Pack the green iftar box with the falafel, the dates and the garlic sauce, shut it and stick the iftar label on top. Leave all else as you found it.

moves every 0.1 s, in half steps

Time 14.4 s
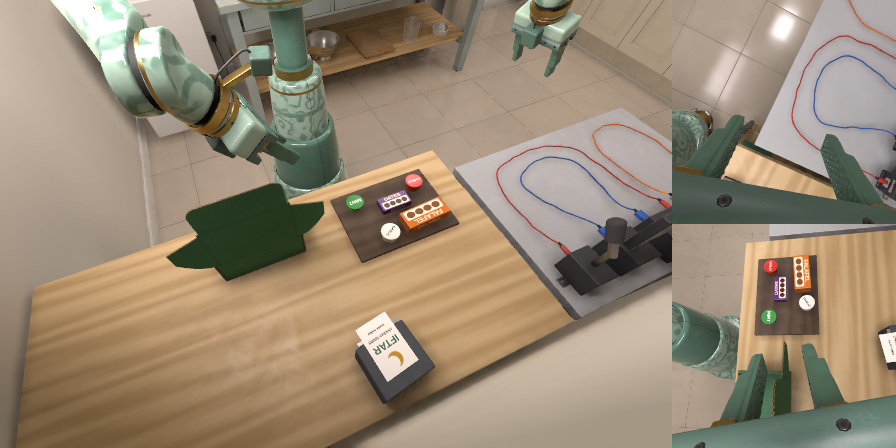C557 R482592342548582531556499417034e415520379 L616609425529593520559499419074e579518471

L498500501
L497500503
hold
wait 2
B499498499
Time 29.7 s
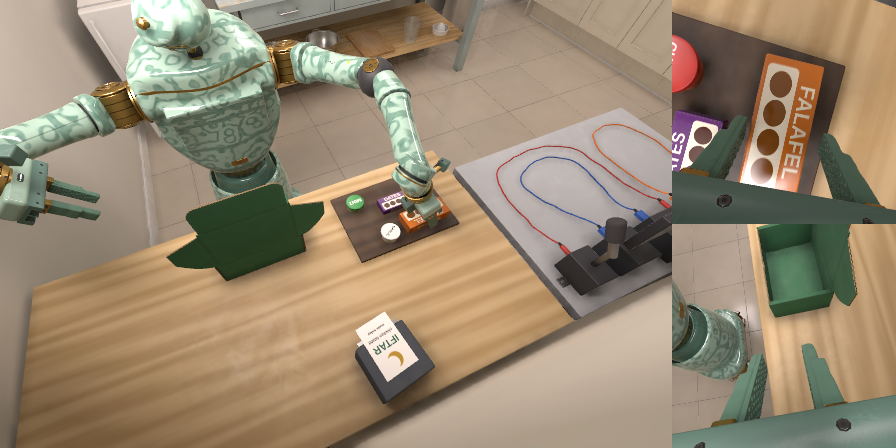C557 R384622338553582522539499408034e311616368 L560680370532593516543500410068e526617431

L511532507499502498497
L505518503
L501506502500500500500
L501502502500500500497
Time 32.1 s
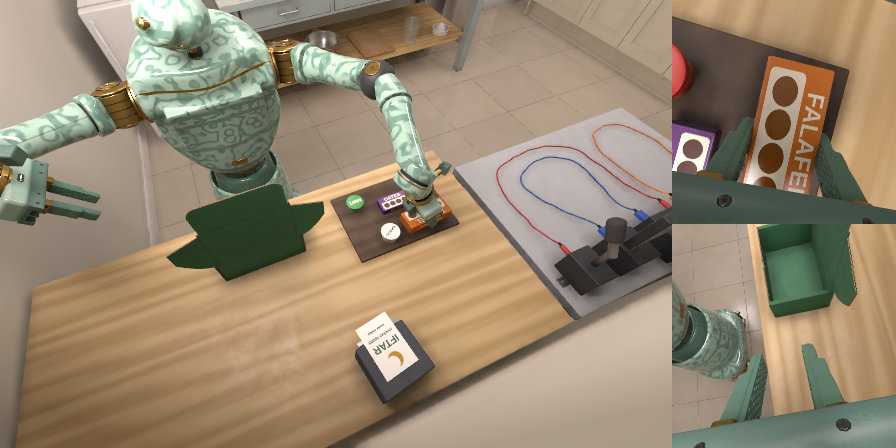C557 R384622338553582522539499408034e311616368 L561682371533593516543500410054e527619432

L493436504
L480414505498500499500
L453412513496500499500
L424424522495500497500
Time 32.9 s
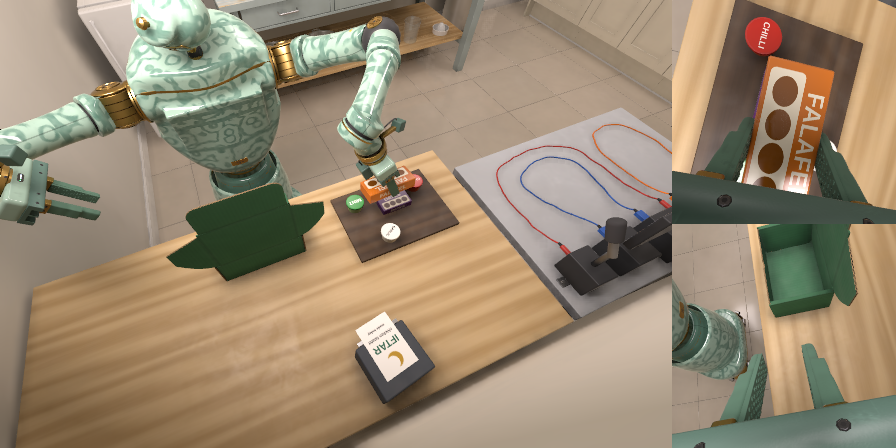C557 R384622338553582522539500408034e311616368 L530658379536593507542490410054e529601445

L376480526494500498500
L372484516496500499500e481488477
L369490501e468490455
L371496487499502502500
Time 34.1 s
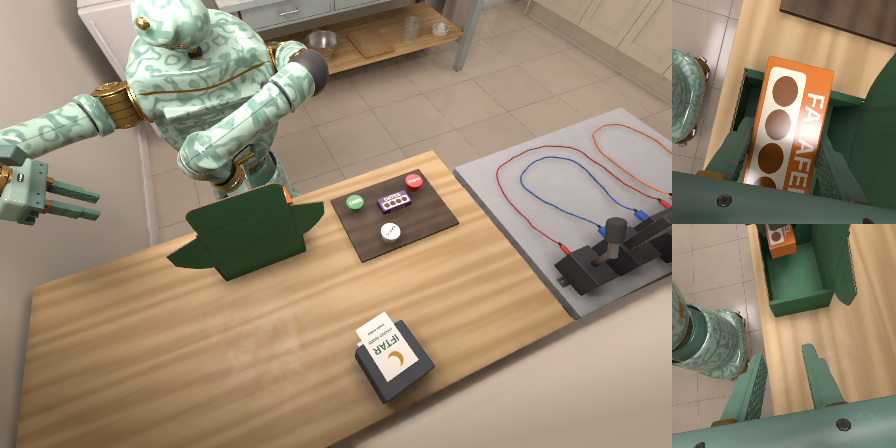C557 R384622338553582522539499408034e311616368 L454658362534593513540498408054e486599410

L424508468503500503500
L448504478501500502500
L472502489
hold
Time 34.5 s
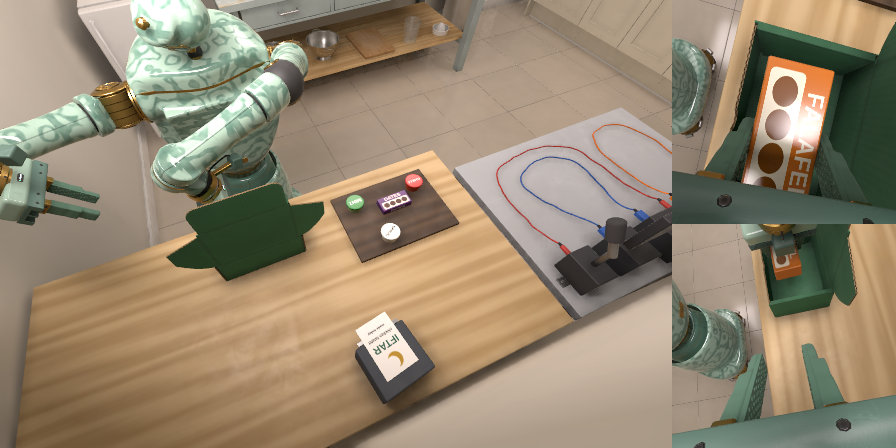C557 R384622338553582522539499408034e311616368 L445659358533593514540500408054e472602406

hold
hold
hold
L501516498
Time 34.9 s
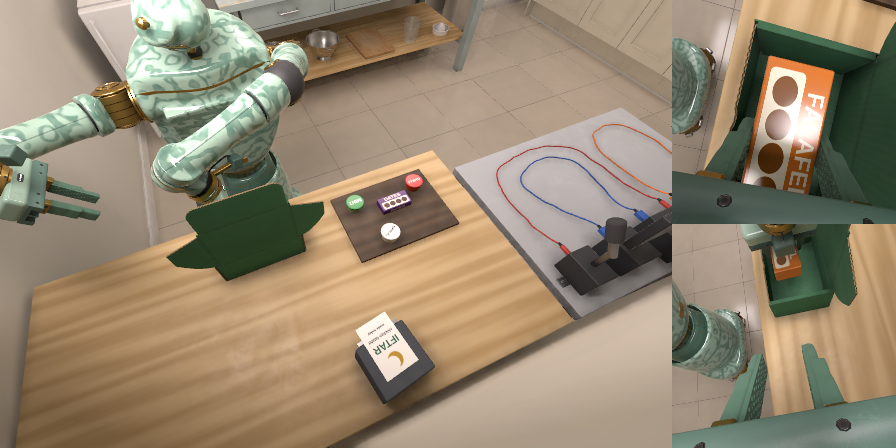C557 R384622338553582522539499408034e311616368 L445660358533593514540499408054e473602406

L503538495
L504562491e508548484
L505576489501502502500
L505578489
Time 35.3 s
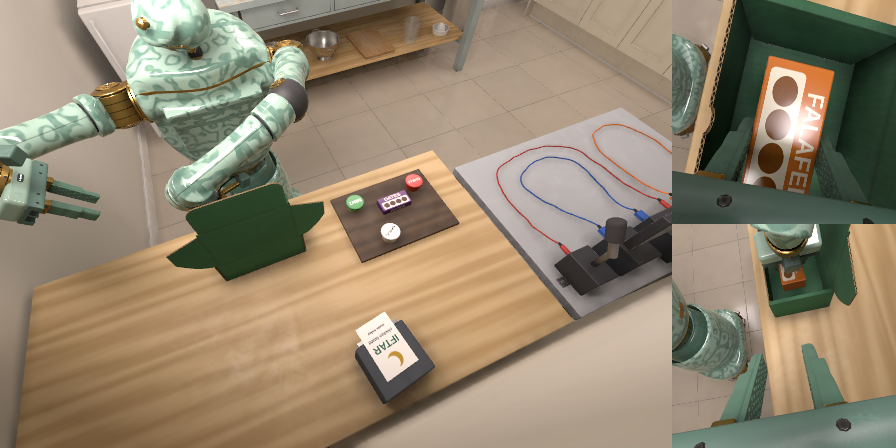C557 R384622338553582522539499408034e311616368 L446674356532593515539501408054e474611403

L504570493
L502554499
L500540500
L500522500
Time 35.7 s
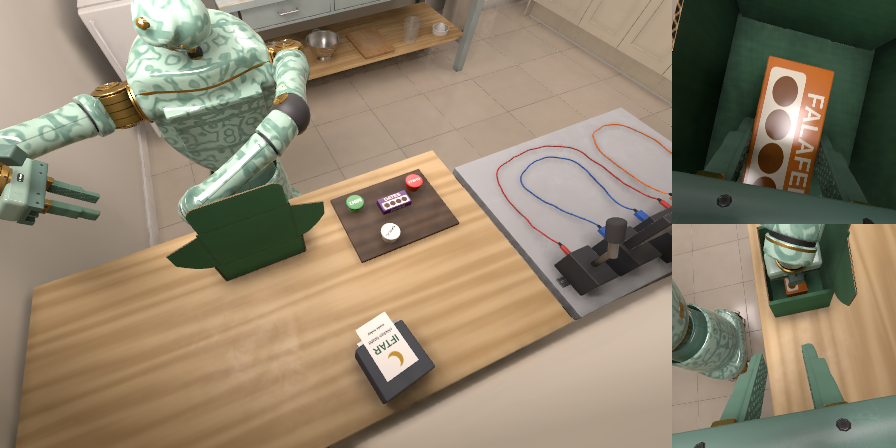C557 R384622338553582522539499408034e311616368 L447685355533593515539501408054e474619401

L499508502500500500514
L499502502
hold
hold
L499500502
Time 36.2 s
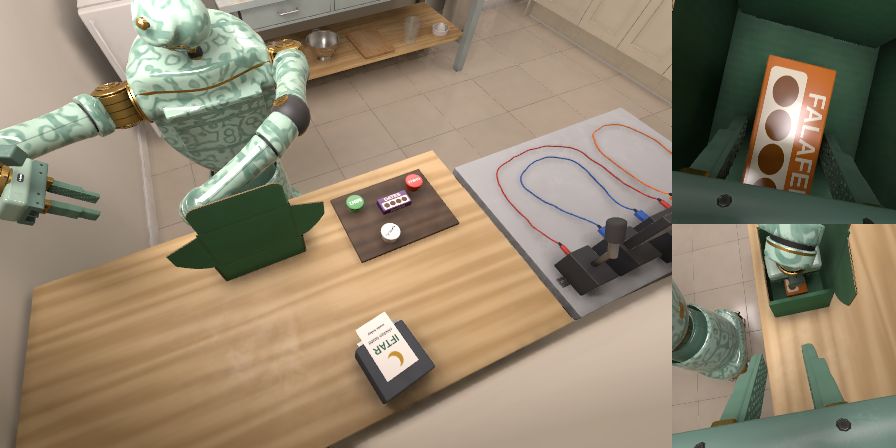C557 R384622338553582522539499408034e311616368 L446686355533593515539501408068e474620401

hold
hold
L500498500
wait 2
L499482504
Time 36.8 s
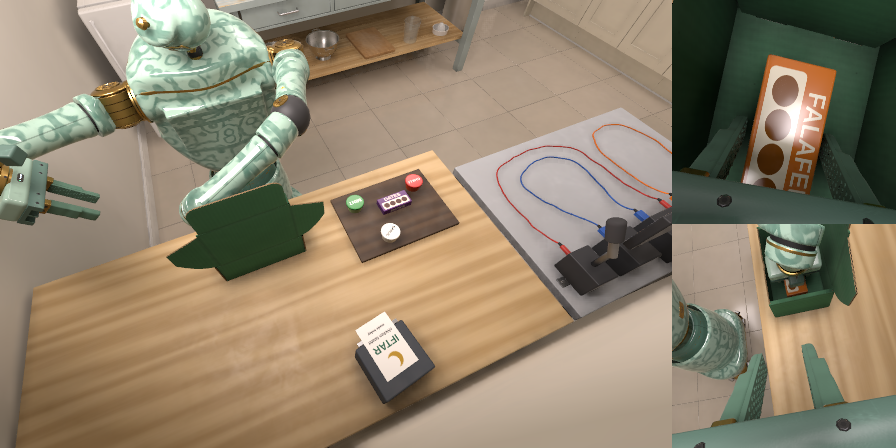C557 R384622338553582522539499408034e311616368 L446686355533593515539501408068e474620401

L498460506
L498434508
L500416508
L507404514
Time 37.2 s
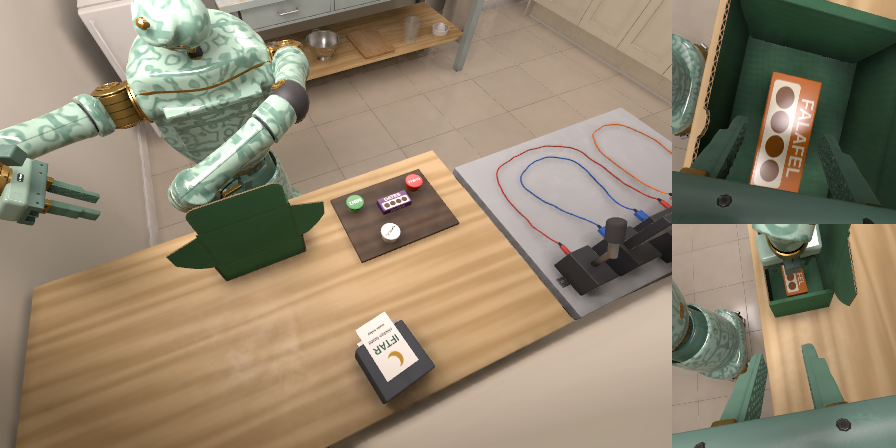C557 R384622338553582522539499408034e311616368 L446671356532594514539500408068e474612403

L523406523
L556430537501500498500
L588460550
L608482555501500498500e606480544
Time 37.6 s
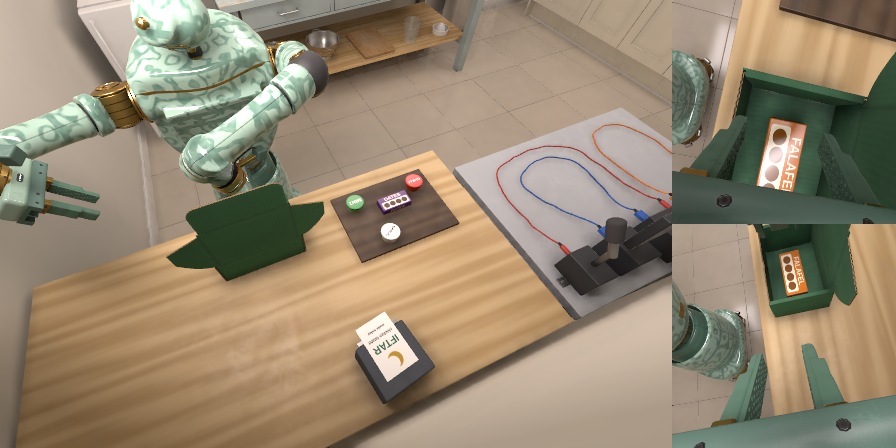C557 R384622338553582522539499408034e311616368 L460658365533593514539500408068e486600410

L614492556501500496500
L613496558
L615496557
L619500550503500497500
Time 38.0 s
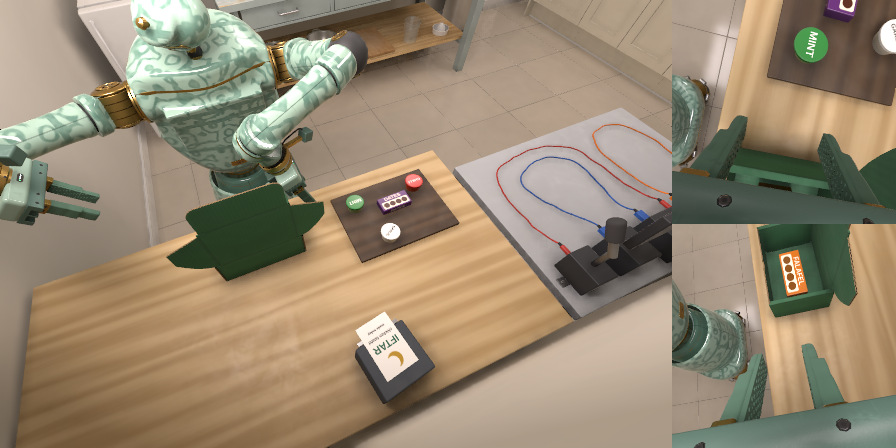C557 R384622338553582522539499408034e311616368 L485657376534593514538499408068e508597422

L621504542
L622506530501500496500
L625510518501500496500
L628514508
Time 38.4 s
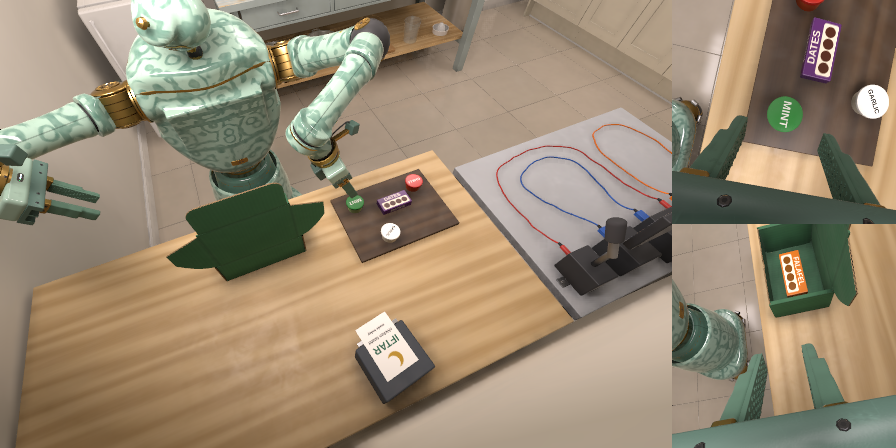C557 R384622338553582522539499408034e311616368 L511659381536592515538500408068e521598436

L626516502501500496500
L614524500501500496500
L594534504501500496500
L563538506
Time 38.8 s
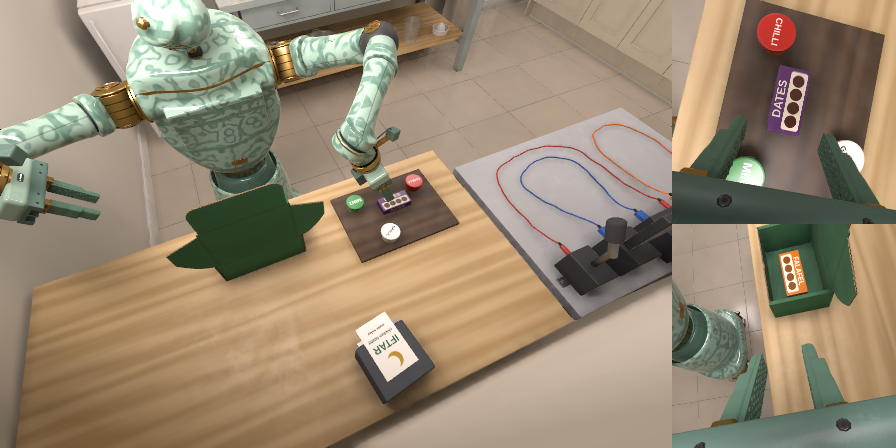C557 R384622338553582522539499408034e311616368 L532665381537592515539500408068e528602442

L534534505
L514520504
hold
hold
L500500500
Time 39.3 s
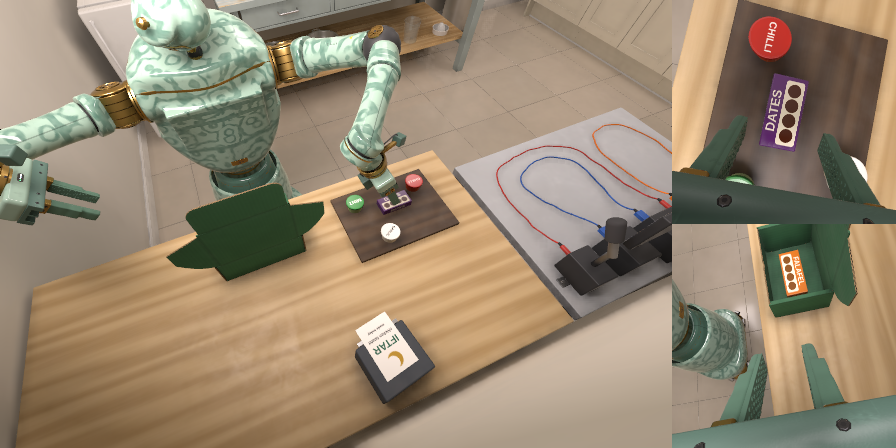C557 R384622338553582522539499408034e311616368 L535669382537591515538500408068e529605443

L502502501500500500497
L505514503
L513530507500500500497
L518546509
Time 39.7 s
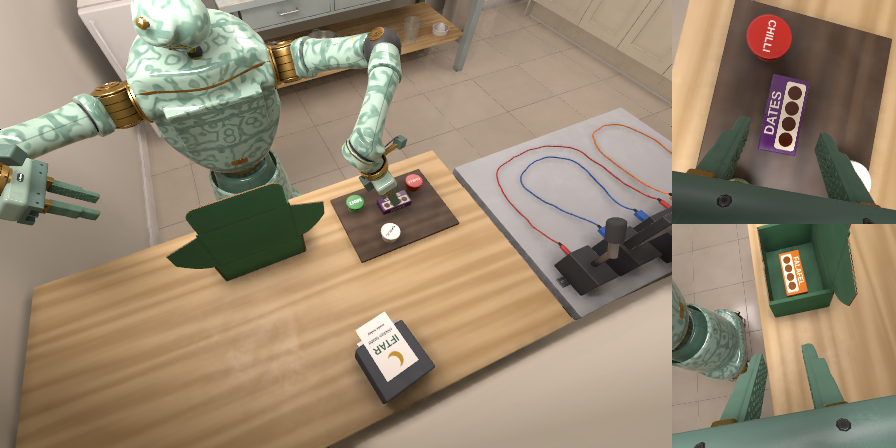C557 R384622338553582522539499408034e311616368 L537672382537591515538500408063e530606443

L522554510500500500497
L520548509
L514536508500500500497
L507520504
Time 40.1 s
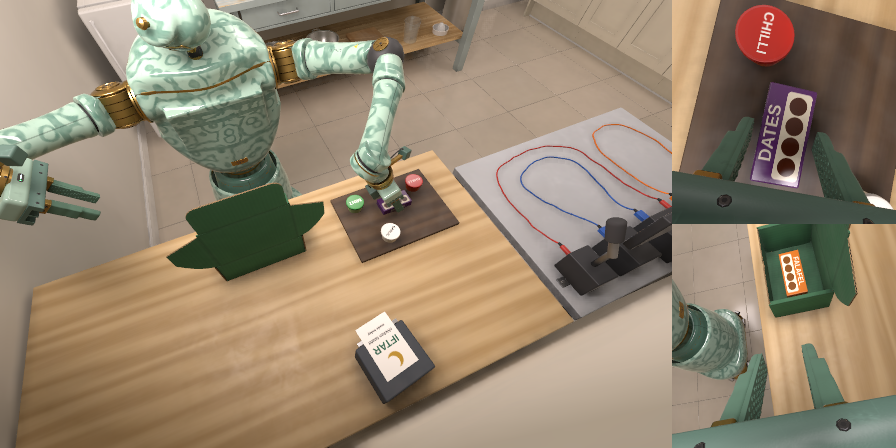C557 R384622338553582522539499408034e311616368 L541683384537591516538500408057e532612443

L503506503501500498497
L501500502
L499500502500500500497
L500502500
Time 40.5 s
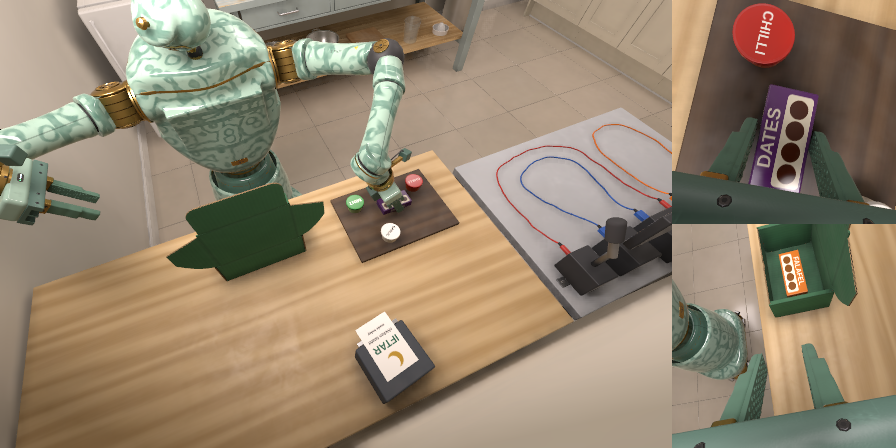C557 R384622338553582522539499408034e311616368 L541684384538591516538500408051e533613443

L502502501498500499497
hold
L499500502500500500497
hold
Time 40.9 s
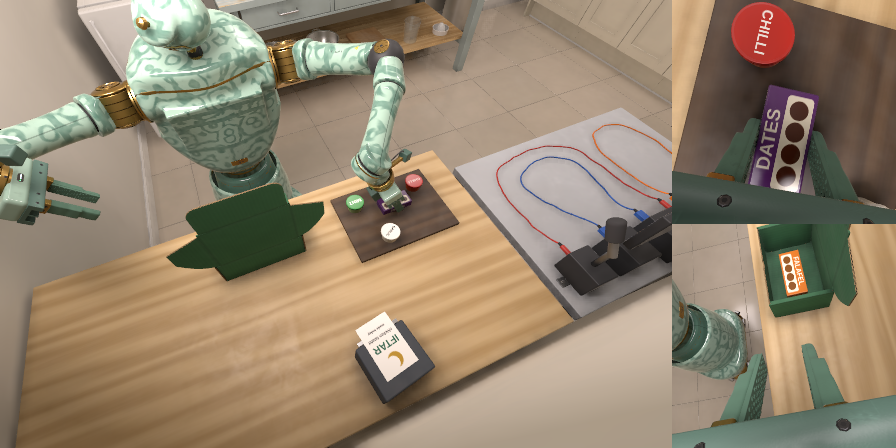C557 R384622338553582522539499408034e311616368 L542684384538591516539500408045e533613443

L499500502500500500497
hold
hold
R519494497501500496500 L499482502
R544490491504500491500 L498458501e500486508
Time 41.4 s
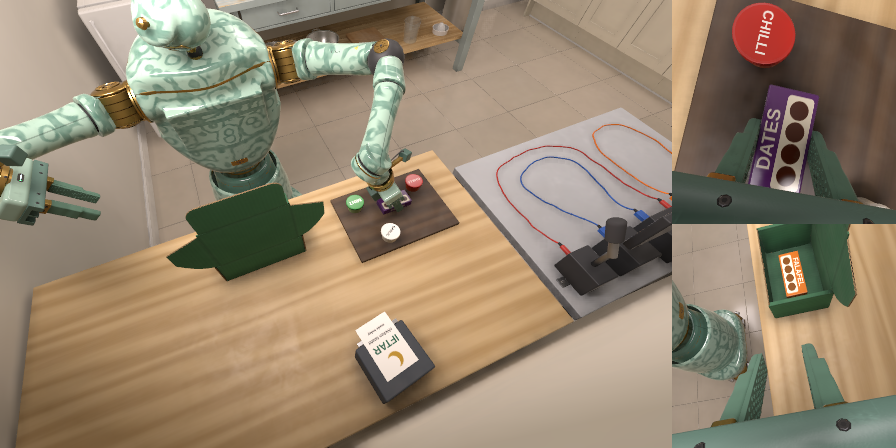C557 R386622338554581523539499408034e312616368 L541683384538591516538500408044e533612444

R570486485509500482500 L492430500500504500500
R592480480510500476500 L478414498500512500500
R603476477511500472500 L448412495500528500500
R609476477514500471500 L421424492500542500500
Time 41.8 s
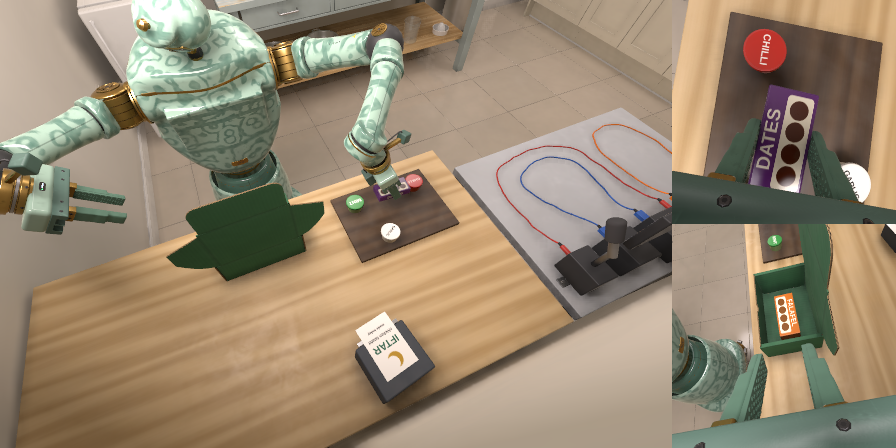C557 R404618334566570528540500408034e324618361 L536667384539591511529499404044e531604447

R608478474514500471500 L404446489500552500500
R602478475511500474500 L394464487502558501500
R579480481508500477500 L388474485502558501500
R555486487506500483500 L383478482500558500500
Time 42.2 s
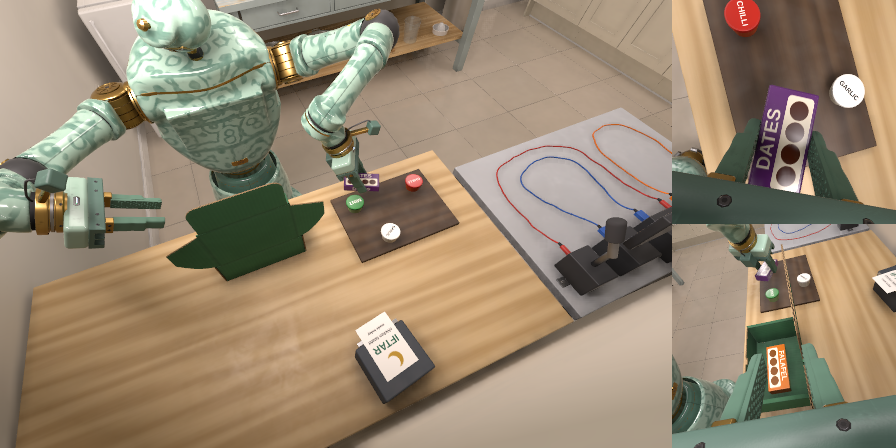C557 R425614328577554534541500409034e340620356 L514658381541591495488500401044e527597446

R527492492 L377482474500558500500
R509496498 L372488467499558502500
L370494460501556502500
L372500452499552502500
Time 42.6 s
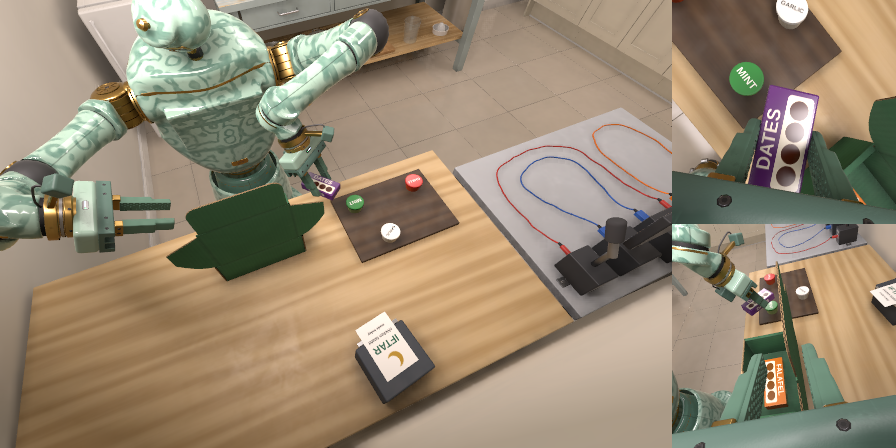C557 R428613327579551535540500409034e343621355 L488655375535591479449500414044e519594436

L373506447499548502500
L374510443499544502500
L375512441499542502500
L377512441499542502500
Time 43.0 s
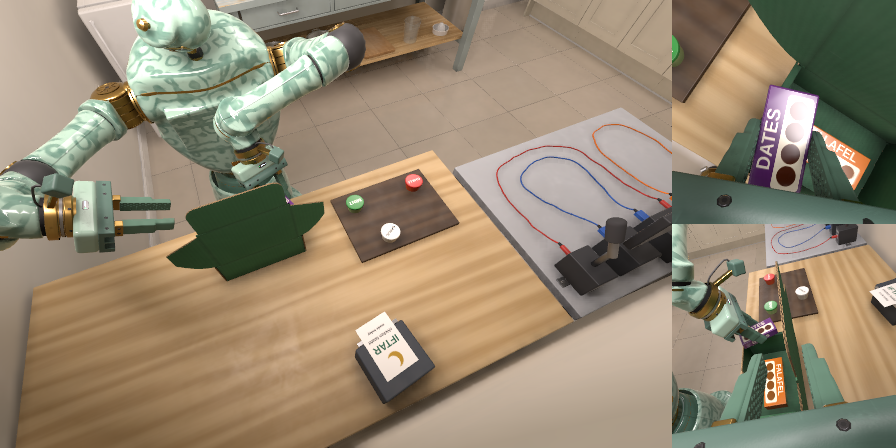C557 R428613327579551535540500408034e343621355 L462657363527591469423501436044e504594422

L386512446499540502500
L399510451499536502500
L423508463499528502500
L446504476498518501500
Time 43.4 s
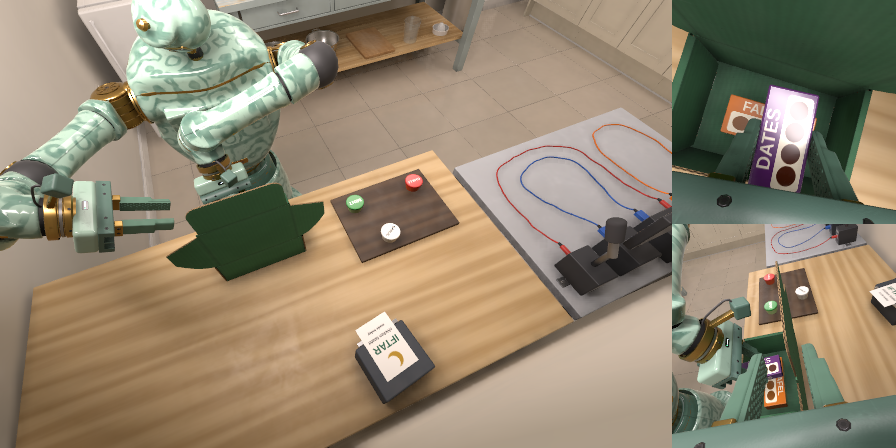C557 R428613327579551535540500408034e343621355 L441659353518592464410501457044e490597413

L472502489498508501500
L491500496
hold
hold
hold
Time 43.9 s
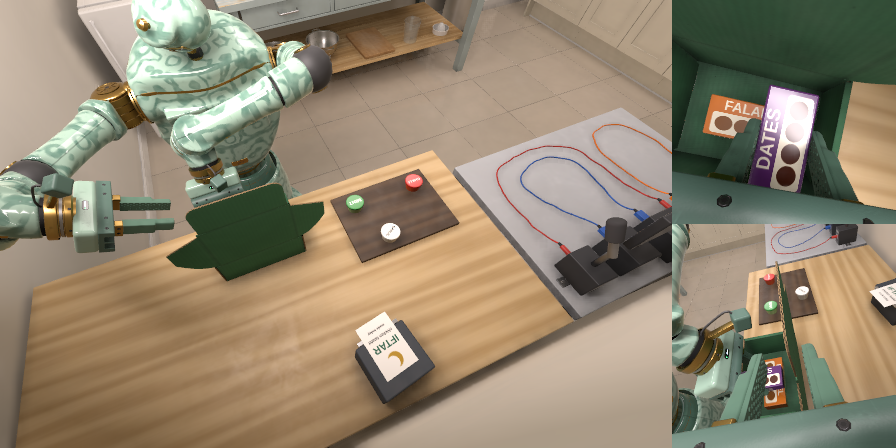C557 R428613327579551535540500408034e343621355 L437659351516591463408500460044e488598411

hold
hold
R499496504
hold
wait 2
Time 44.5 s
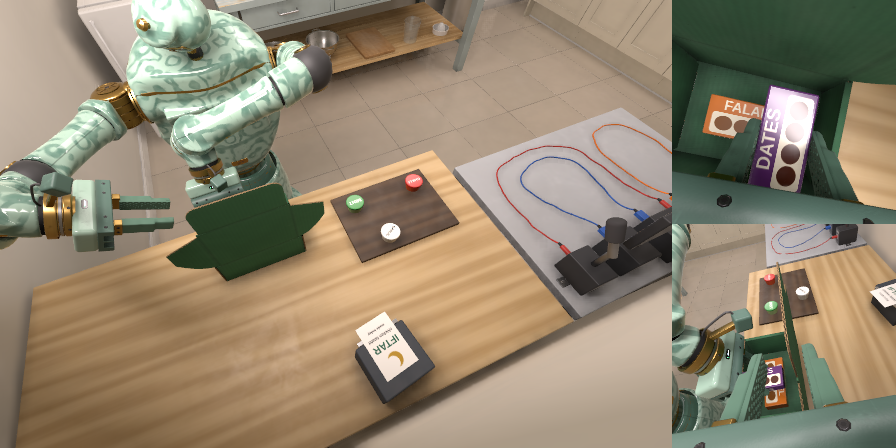C557 R428613327579551535540500408034e343621355 L437659351516591463408500460044e488598411

L501512498500502500500e506516493
L502526494
L504544491500502500500
L505554489500502500500
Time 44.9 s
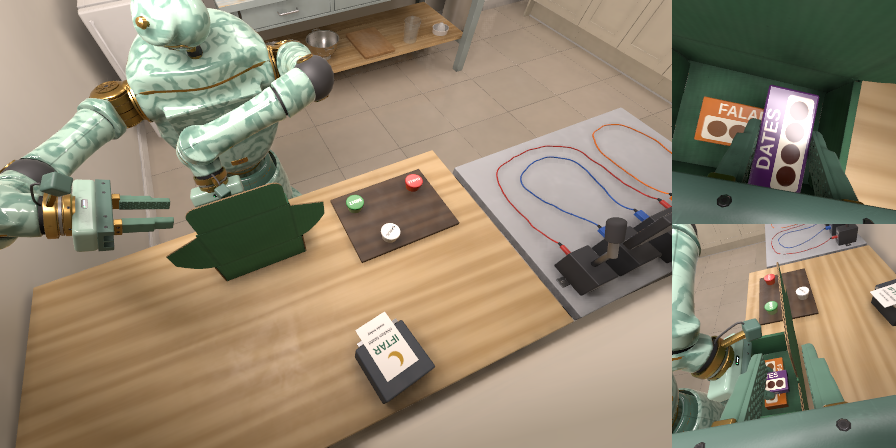C557 R428613327579551535540500408034e343620356 L438666350515591463408500462044e489602410

L504556493500502500500
L501550496
L500540500
L500530500
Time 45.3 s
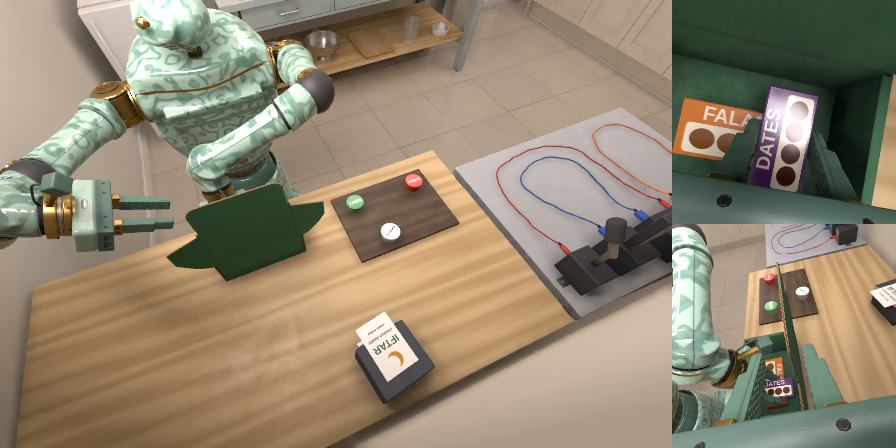C557 R428613327579551535540500408034e343620356 L439677348515591463407500462044e489609407

L500518500
L499506502500500500514
L499502502
hold
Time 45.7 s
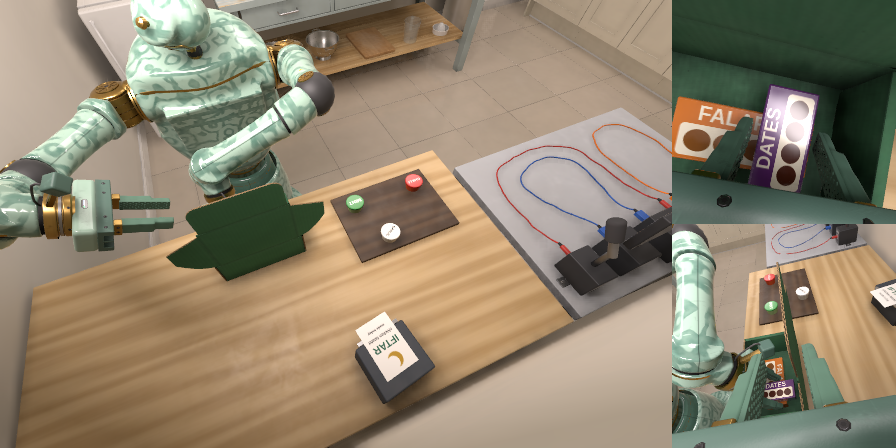C557 R428613327579551535540500408034e343620356 L439679348515591463407500462058e489610407

hold
hold
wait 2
R505506503504502491491 L499482504
R511514505509502482500 L498462506
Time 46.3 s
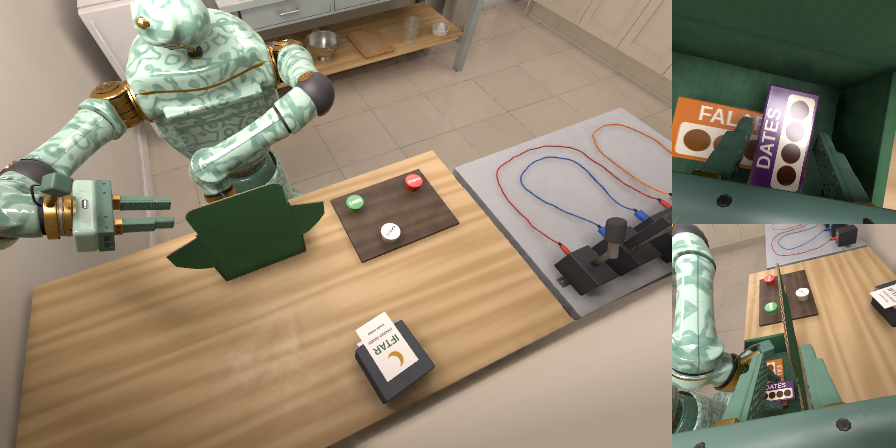C557 R429613328580548535540500408025e342622355 L439678349515591463407500462058e489610407

R517522505513502472500 L499438510
R527526507515502465500 L507420514500500500515
R538526514514504469500 L534422527
R546522520512502478500 L568436540498496499500
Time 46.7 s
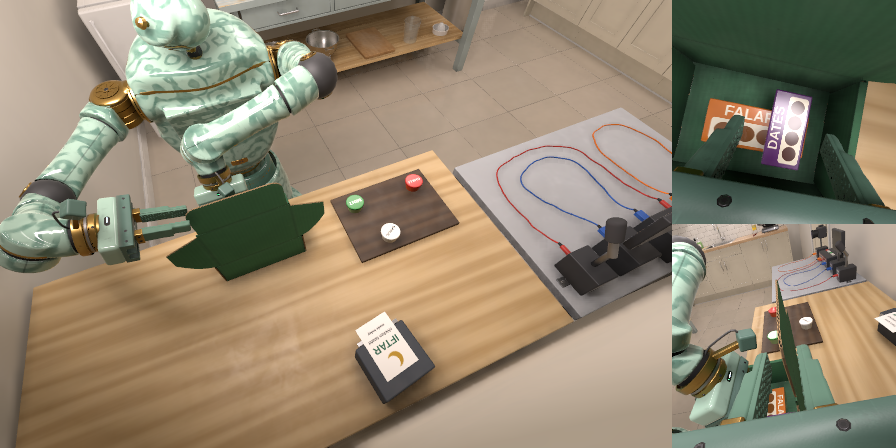C557 R434619329589526537538501407025e341637355 L441663352515591463407500462073e492600412

R546514520 L595462549
R535508515501500496474 L609486551501494498500
R518504509 L615496552501494498500
R505502505498500499500 L615498552501494498500
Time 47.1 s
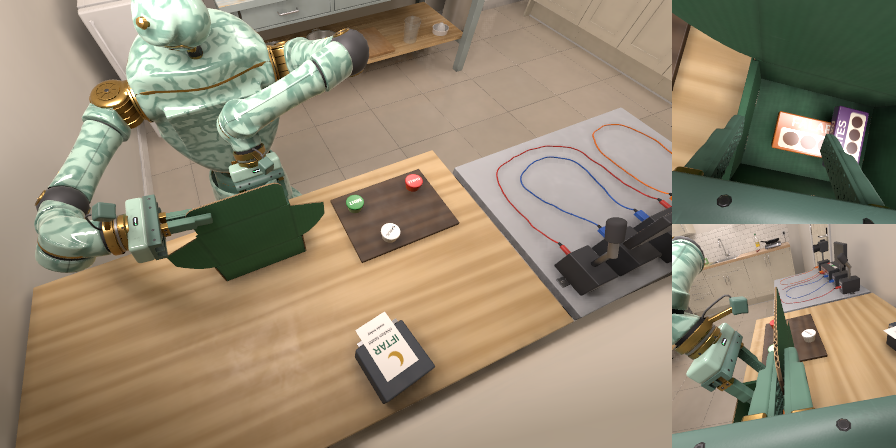C557 R442621332590521537538501407002e344641355 L463658362517591462409500459073e511597425

R499500510489500495500 L616498553499494498500e586514584
R495502517476500490500 L619500550
R492504523465500485500 L622502540501494498500
R491504527457500483500 L623502526501492498500
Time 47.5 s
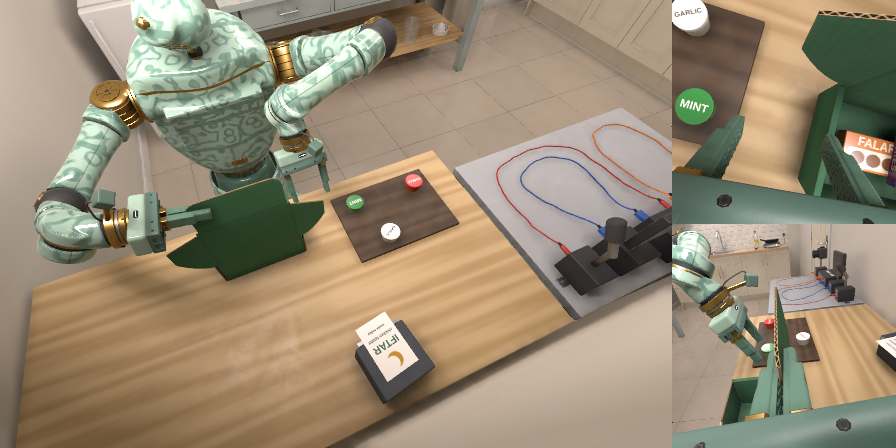C557 R441621335592520534537484408002e340644356 L488658372518590461410500456073e528600444

R489508526452500479500 L626508510501494498500
R489510526450500479500 L628512494499494498500
R489512526449500481500 L625514481499494498500
R490514524449500481500 L619518471499494498500
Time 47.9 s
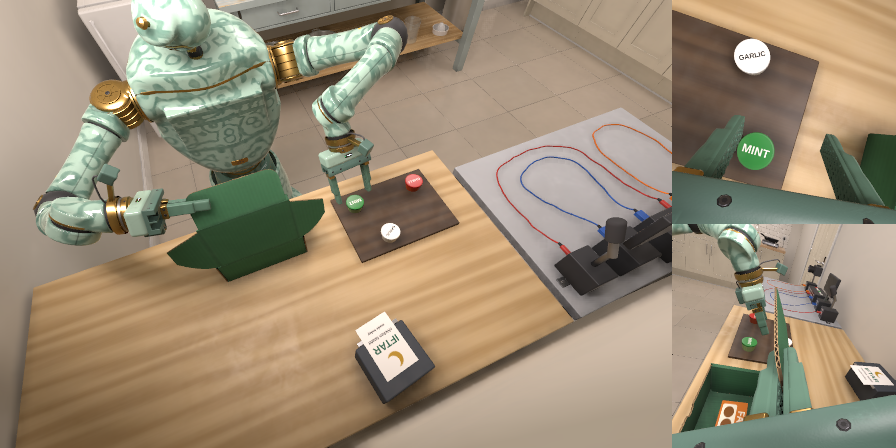C557 R439623341595517527532449420002e334650359 L514660371520590462412500453073e536606456

R490516524448500478500 L604526467499494498500
R490518524448500478500 L585534468
R490520522449500481500 L555538473
R491520518449498481500 L528534480500498500500
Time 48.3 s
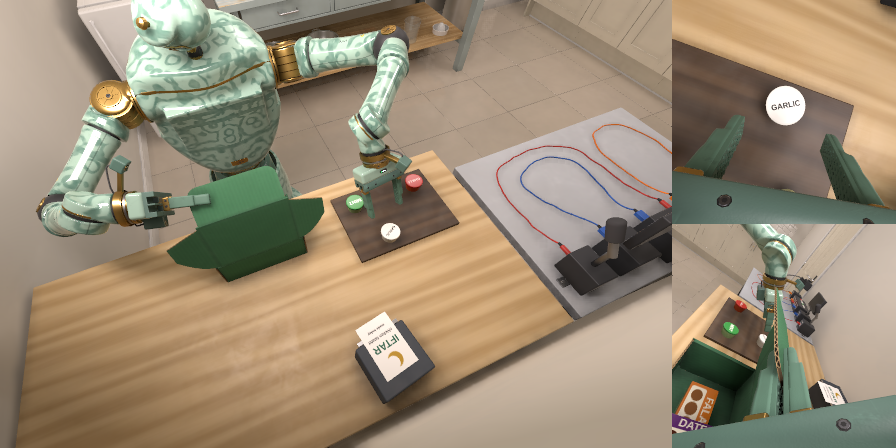C557 R437626345597512521522419445002e328657362 L532666364521590462413500450073e537612455

R493522519450498479500 L509520490
R494522517450498479500
R494522517451498481500
R495522513453498482500
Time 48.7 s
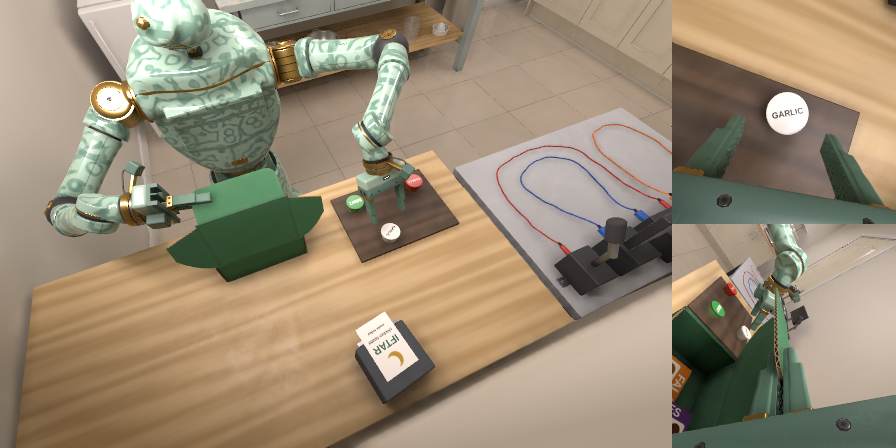C557 R435631349598505518509403478002e325664367 L533669363522590462414500450073e537613453

R495520511459500483500
R498514508468500488500
R499508504481500493500
R499502502
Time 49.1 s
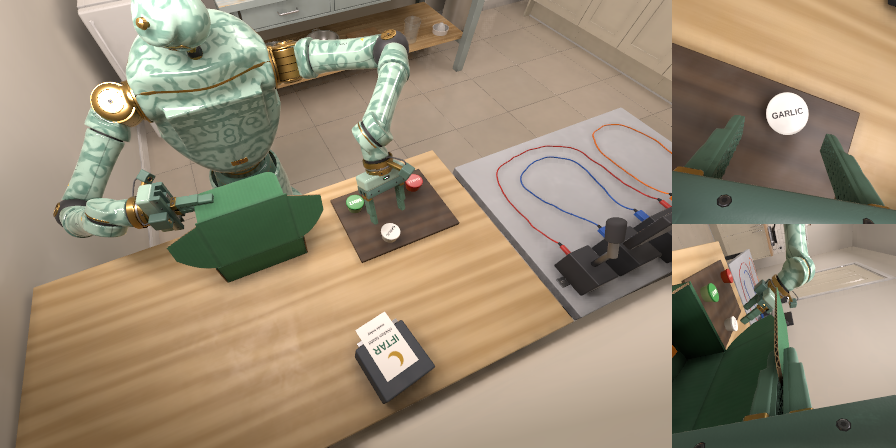C557 R435634350598500517499400501002e325670370 L533669362522590462414500450073e537613453

hold
hold
R501494498511500505538 L502516494501500498497
R503488495524500510500 L504532486
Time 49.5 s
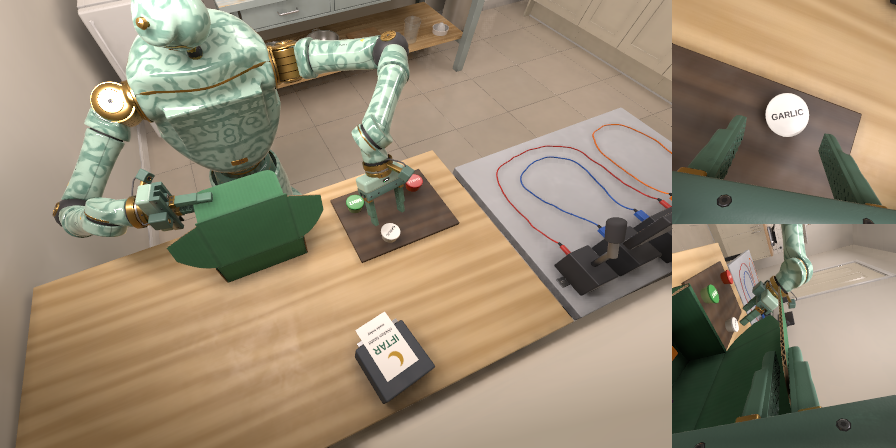C557 R435633350598501517502400496026e325669369 L533671362522590462414500450070e537613453

R504482491539498518500 L507546481500500500497
R505476487550498523500 L509552480
R506472483556500525500 L511548482498502499497
R507472481558500525500 L508536486
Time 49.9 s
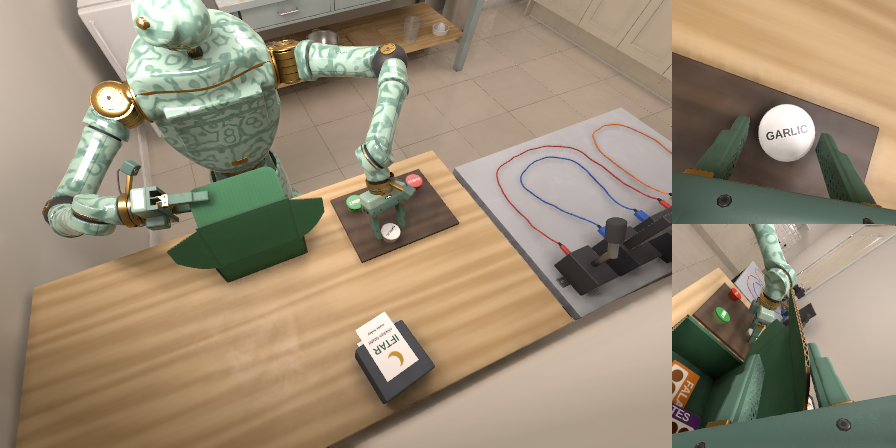C557 R436629347597510520517410460040e327661364 L535682357522590462413500450064e536618448

R504472476558500525500 L504518493500500500497
R495474472554502522500 L501506496
R461478473533502515500 L500502500500500500497
R432484476513500505500
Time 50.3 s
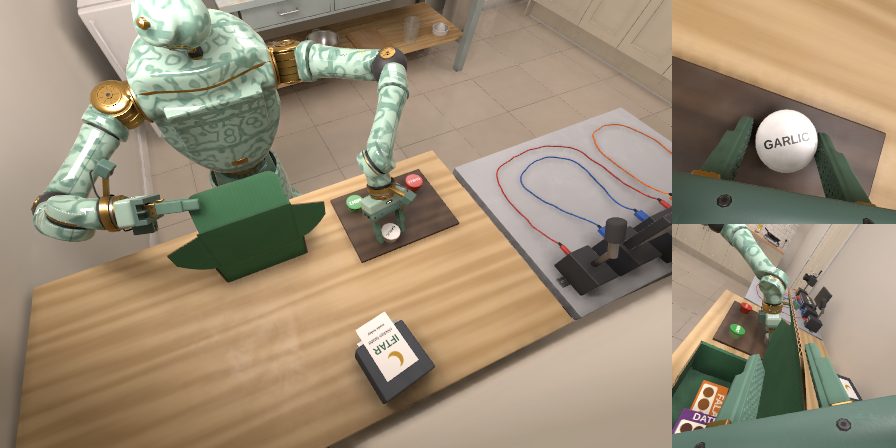C557 R431624341596515524528430434040e328653361 L536684356522590462413500450058e536620447

R430486484 L499500502500500500497
R449490489
R475494493 L501502498500500500497
hold
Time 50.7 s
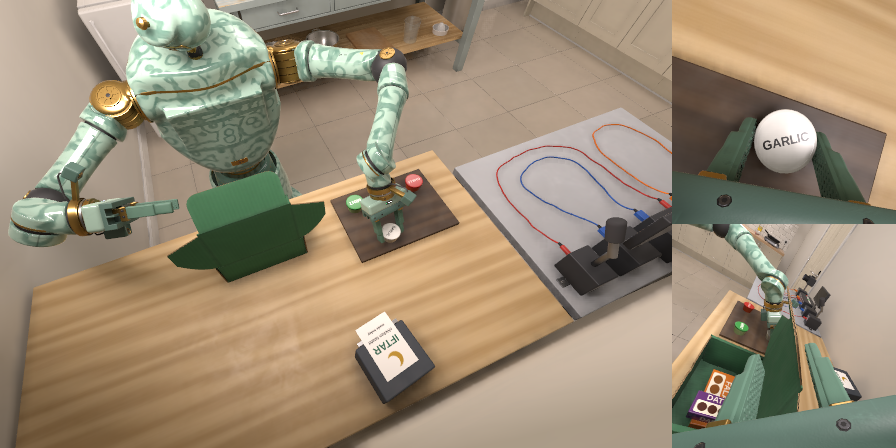C557 R422622338596515524528431433040e322652363 L536684356522590462413500450052e536620447

R499500502 L500500500498500499497
hold
L499498502500500500497
hold
R500498500499502502497 L499496502
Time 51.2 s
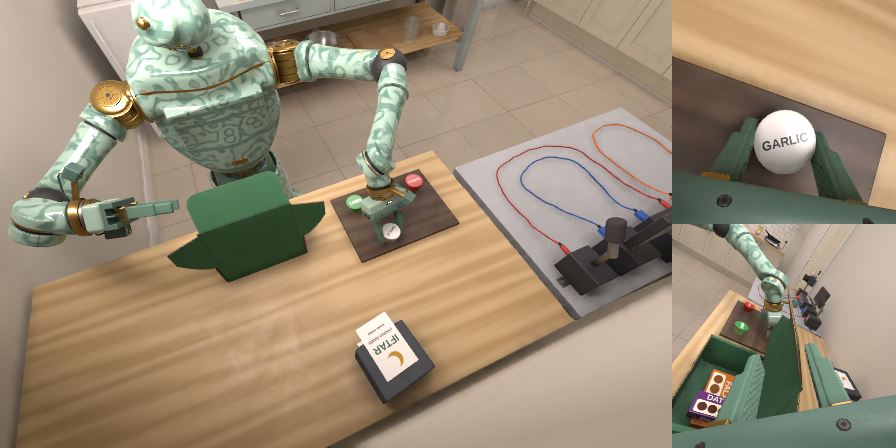C557 R422622338596515524528431434040e321652363 L536684356522590462413500450049e536620447

R497496495501504511500 L499480502
R494494490505508520500 L499458502
R492492483508512531500 L490430506
R491492479510514540500 L477410510500504500500
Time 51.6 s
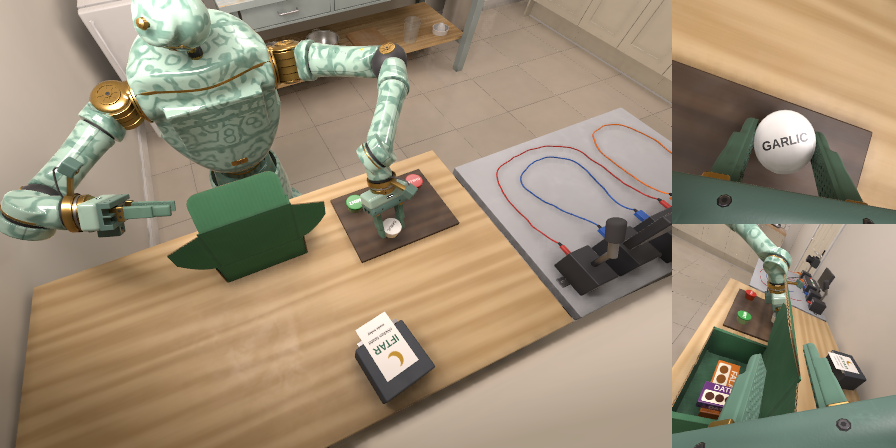C557 R422622336594527520533438429037e321645362 L535676356522590462413500450049e536616448

R490490477511516544500 L448410524500510500500
R488488476511518546500 L420424539500514500500
R488488476510518548497 L398444550500516500500
R487490478511518546500 L385462553502518501500e494466517
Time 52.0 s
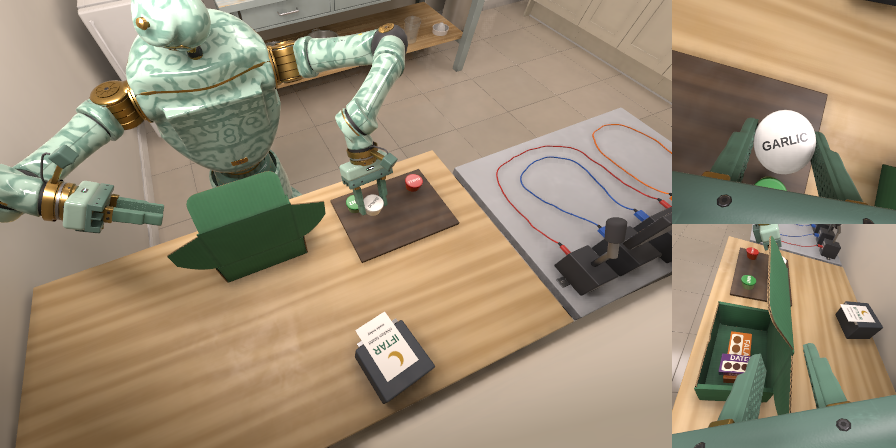C557 R419620331582556514542457420034e326629359 L520660364519589459409500458049e535608453

R486494476511518546500 L375474544502520501500
R484496475511516546500 L368480532502522501500
R485502478511516546500 L364488514501522502500
R485510479509516546500 L362496497501520502500
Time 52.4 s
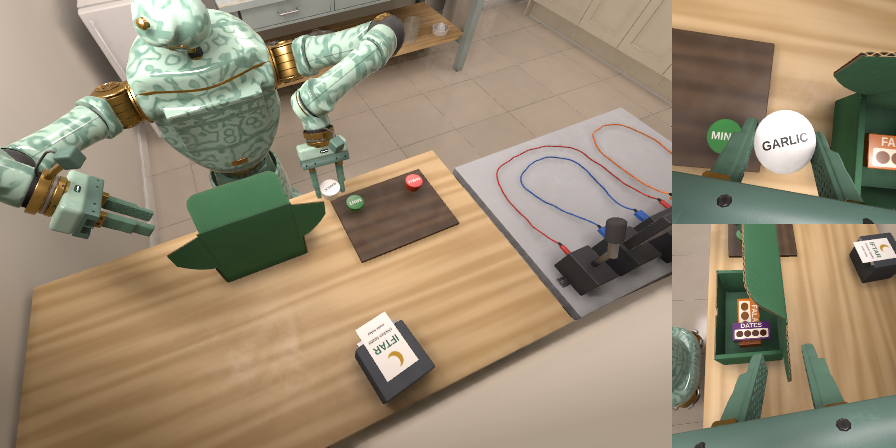C557 R416619326560579511543480412034e335614358 L493655371513590458404501472049e532602450

R484532481508516539500 L365506478501520502500
R487550486506512533500 L369512464499520502500
R492552492503506519500 L379516458499518502500
R499540498 L393514460499514502500
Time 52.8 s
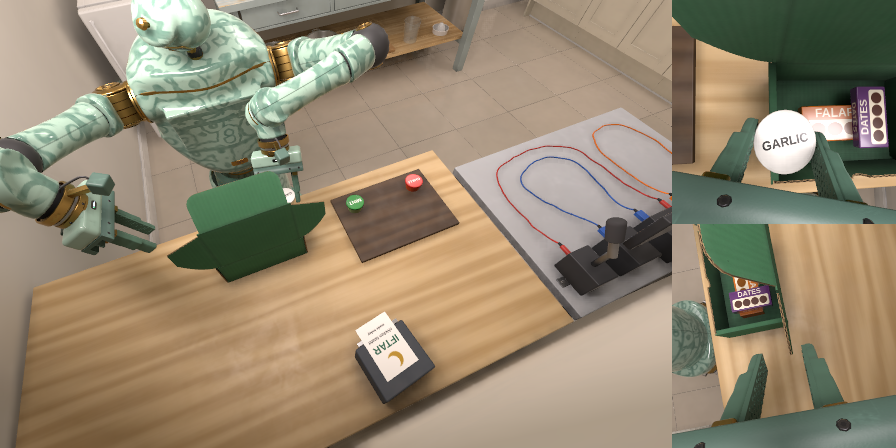C557 R413628322541591511538494408034e341609358 L466657364507590457401501486049e519599432

R499522502 L417510470499512502500
L443506479499508502500
R501498502500500500500 L471504491
L490502497500502500500
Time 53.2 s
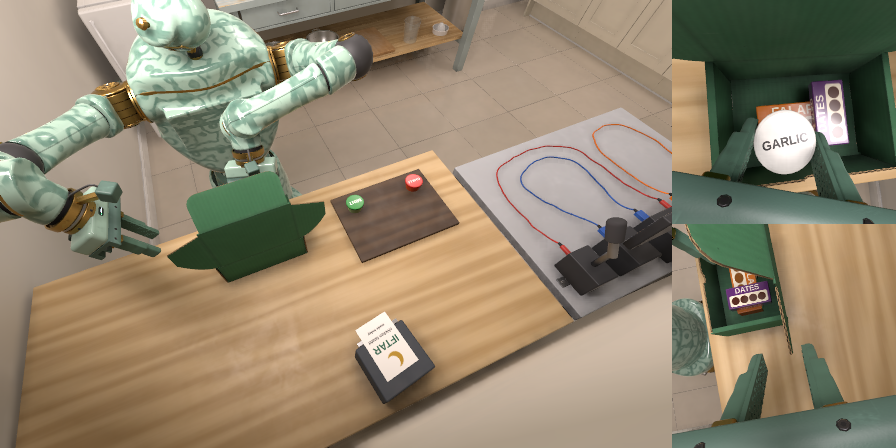C557 R413631322541591511538494408034e340611358 L454659360504590457400500491049e511599423

hold
hold
L501510498
L503526495498500501500
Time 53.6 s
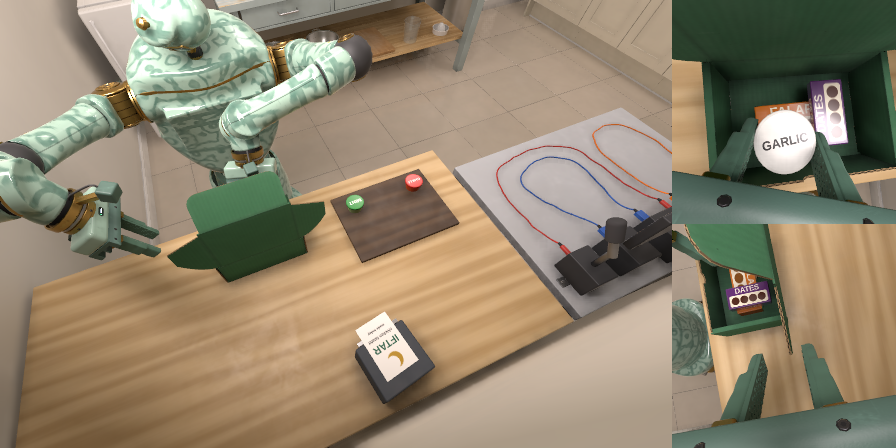C557 R413631322541591511538494408034e340611358 L454660359504590457400500492049e510600423

L504544491
L506554491
L504554493500502500500
L501548496
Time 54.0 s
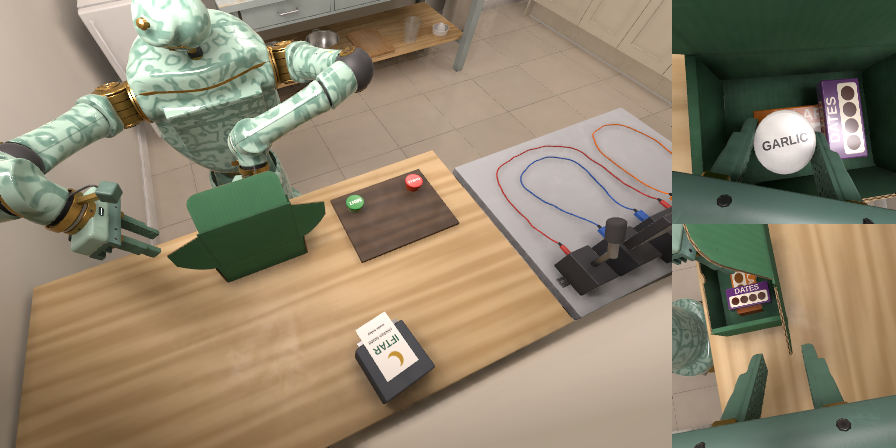C557 R414631322541591511538494408034e340611358 L455671357503590456400500492049e511606420

L501540498
L499530502
L499516502
L499508502500500500514
